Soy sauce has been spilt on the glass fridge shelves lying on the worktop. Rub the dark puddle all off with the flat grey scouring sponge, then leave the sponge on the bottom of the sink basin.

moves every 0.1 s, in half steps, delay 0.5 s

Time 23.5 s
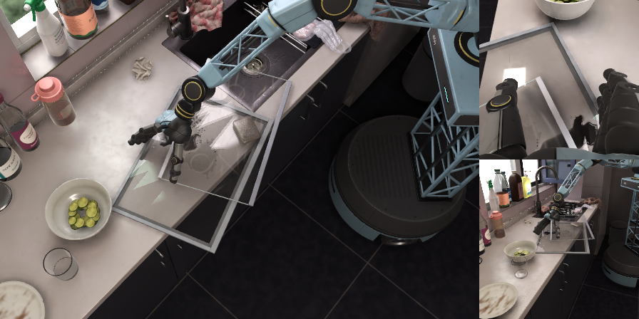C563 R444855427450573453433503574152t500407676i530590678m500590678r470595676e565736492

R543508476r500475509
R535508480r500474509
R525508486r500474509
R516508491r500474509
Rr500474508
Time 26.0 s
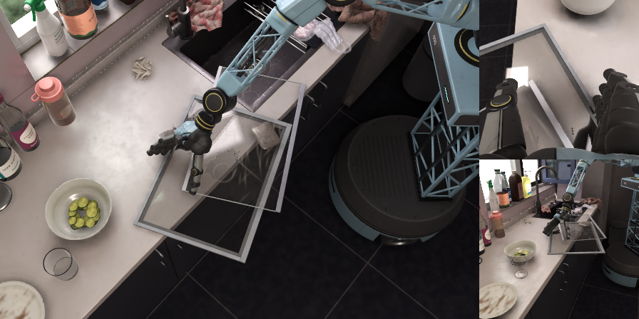C563 R459855419450573454434502575152t500407676i530590678m500590678r470585680e568728495

R494500502t500504500i500496500m500496500r500502499
R487488506t500508500i500492500m500492500r500503499
R482470507t500510500i500491500m500491500
R487452503t500510499i500490499m500490499
R508448482503504500500t500509499i500490499m500490499
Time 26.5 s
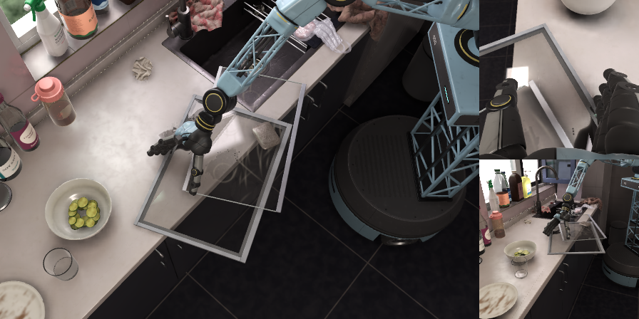C563 R459855418450573453434503575152t500407676i530590678m500590678r470587679e568728495

R530458455507508499500t500507500i500490500m500490500
R546474434510512499500t500506500i500490500m500490500
R549490428513514500500t500505500i500489500m500489500
R547502433513514500500t500505500i500495500m500495500
R543504436513512500500t500505499i500495500m500495500
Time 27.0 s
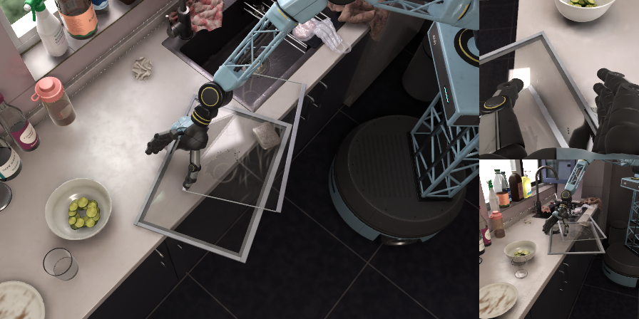C563 R457849419451573452434505575133t500420676i530577678m500577678r470590678e568725495

R539504445511510501500t500506499
R536502447511510501500t500506500i500497500m500497500
R536502450510510499500i500499500m500499500
R536502447510510499500t500501501i500496500m500496500r500496501
R535502451510510499500t500495500i500499500m500499500r500499500
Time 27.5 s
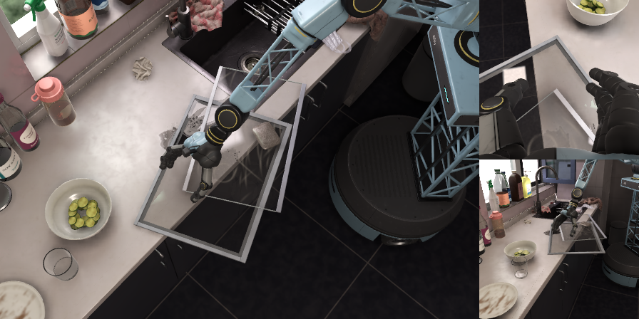C563 R467845404447577464442499582112t500429676i530564678m500564678r470590678e575711473

R533502453508510501500t500498499r500496499e566506377
R533502450508508501500t500501499i500501500m500501500r500494499e568512383
R533502453510508499500r500491499e574520383
R533502450510510499500t500502500r500491500e579526384
R535504451511510501500t500502500r500490500e582534390
